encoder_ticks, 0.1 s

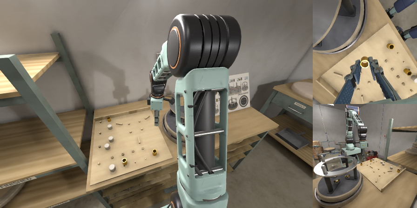R joints 10 21 4 108 -1 52 -74, 483 -54 161, 1 1 -100, -92 38 0, 25. Torso joints 350. Base. Camera 2 108 680, 75 -25 -61, -31 -95 0
2165,2282,2091,3272,2039,2637,1208,25,350,0,0,2048

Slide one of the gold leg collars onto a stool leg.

2195,2289,2084,3168,2040,2732,1169,0,350,0,0,2048
